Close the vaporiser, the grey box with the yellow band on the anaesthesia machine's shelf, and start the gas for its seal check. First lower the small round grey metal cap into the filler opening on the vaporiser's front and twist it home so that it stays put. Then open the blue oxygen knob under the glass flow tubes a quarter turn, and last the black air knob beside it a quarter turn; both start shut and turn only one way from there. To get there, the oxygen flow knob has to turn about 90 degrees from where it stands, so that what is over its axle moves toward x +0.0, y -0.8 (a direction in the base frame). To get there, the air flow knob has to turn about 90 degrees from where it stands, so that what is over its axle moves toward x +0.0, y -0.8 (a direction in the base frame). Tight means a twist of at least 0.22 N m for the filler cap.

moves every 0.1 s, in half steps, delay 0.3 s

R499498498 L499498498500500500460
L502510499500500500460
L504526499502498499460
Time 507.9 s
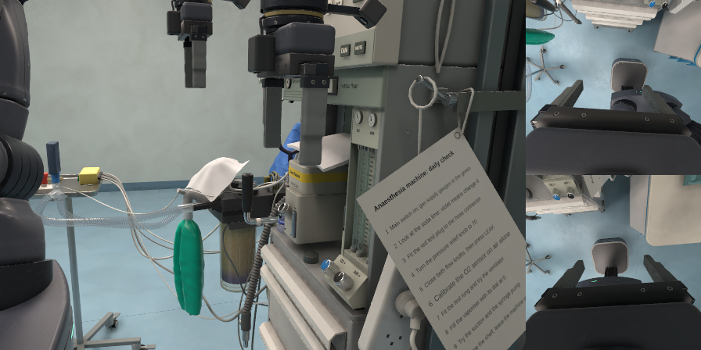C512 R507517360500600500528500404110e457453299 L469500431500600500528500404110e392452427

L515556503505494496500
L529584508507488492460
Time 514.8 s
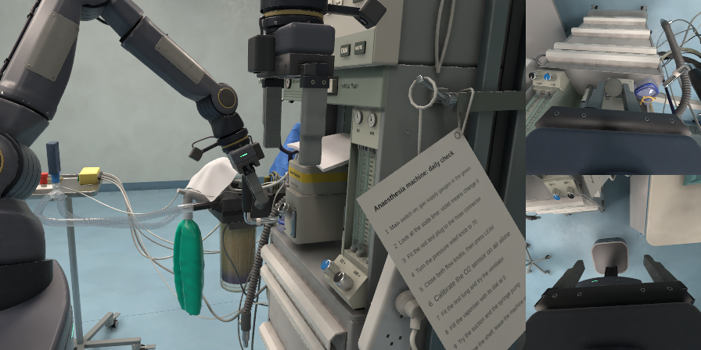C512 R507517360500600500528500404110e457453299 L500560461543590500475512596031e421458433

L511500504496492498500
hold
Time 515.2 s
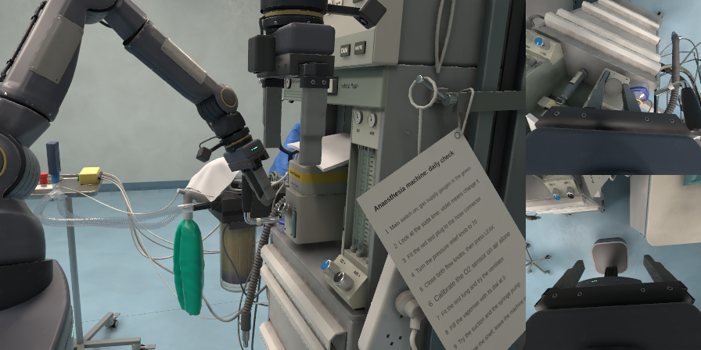C512 R507518360500600500528500404110e457453299 L504559465548588498454527584031e422459435

hold
L507504499
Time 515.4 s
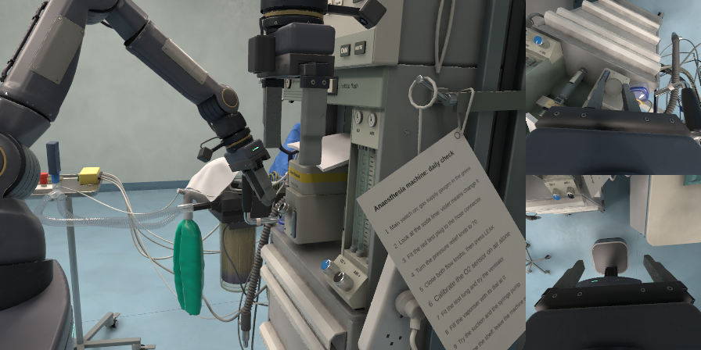C512 R507518360500600500528500404110e457453299 L504559465548588498453527584031e422459435

L515510503
L519512505
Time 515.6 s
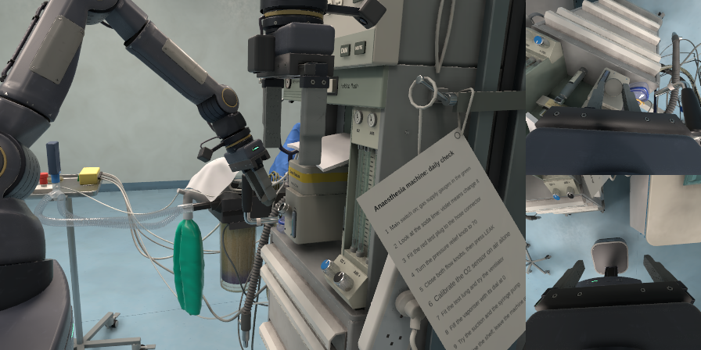C512 R507517360500600500528500404110e457453299 L504559465548588498453527584031e422459435

L516512505
L512508503
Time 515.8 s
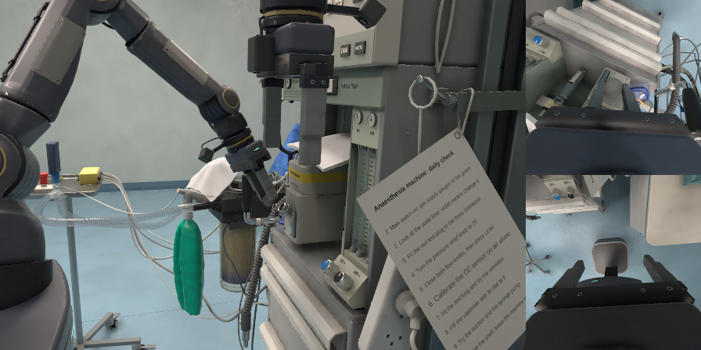C512 R507517360500600500528500404110e457453299 L505560465548588498453527584031e423460435

L508506501
L506504501
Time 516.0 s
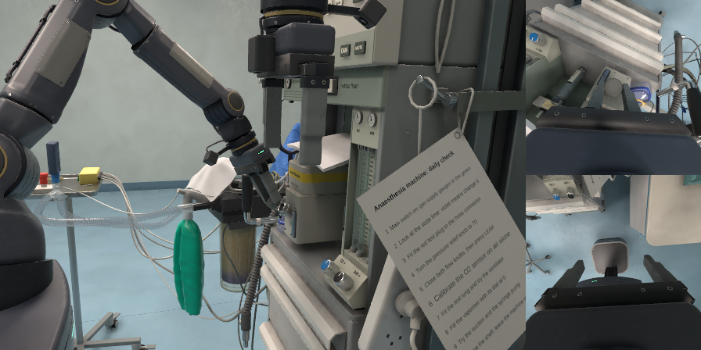C512 R507518360500600500528500404110e457453299 L507562466548588498453527584031e425461436

L506502501502502499500
L503500500508506501500
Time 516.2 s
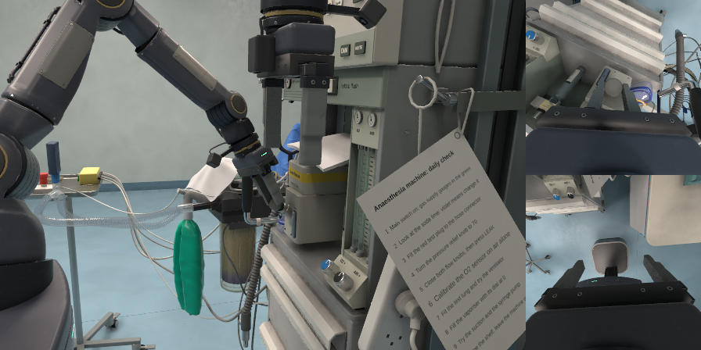C512 R507518360500600500528500404110e457453299 L509563466548588498453527584031e427462436

L502498499515512503500
L502500499526520508500
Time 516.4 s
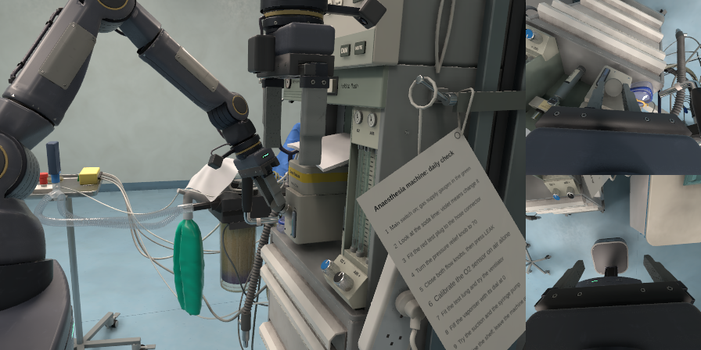C512 R507517360500600500528500404110e457453299 L509563466548588498453527584031e428463437

L502500499537528509500
L500500500551538506500
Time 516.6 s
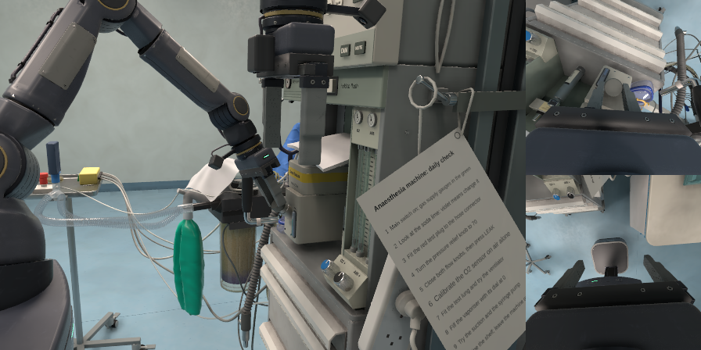C512 R507517360500600500528500404110e457453299 L510563466547588500456524586031e429463436

L500498500562544498500
L501498502569556484500
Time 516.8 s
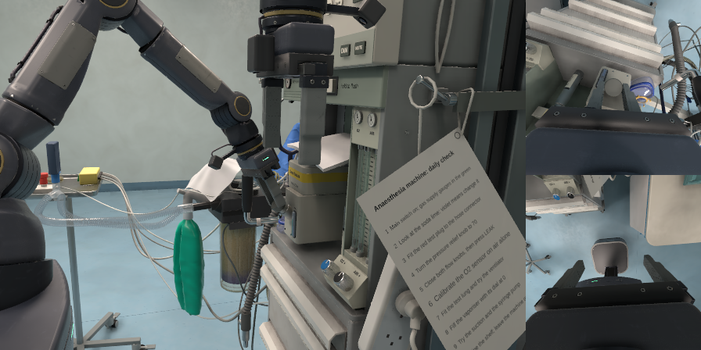C512 R507517360500600500528500404110e457453299 L510563466544589505463513592031e430462434

L501498502572568475500
L501498502572580475500
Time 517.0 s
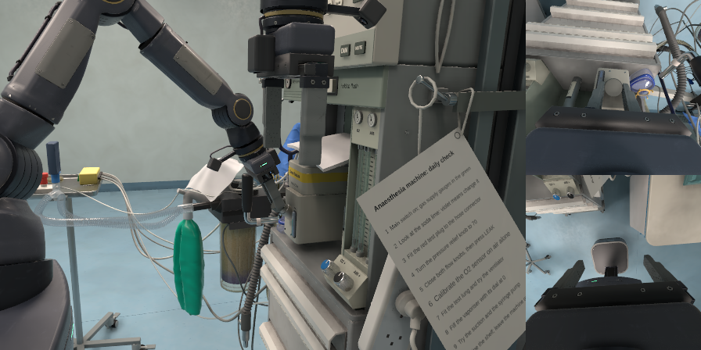C512 R507518360500600500528500404110e457453299 L510563466544588516476494597032e431461430

L500498500569584482500
L499498498572580498500e491514537
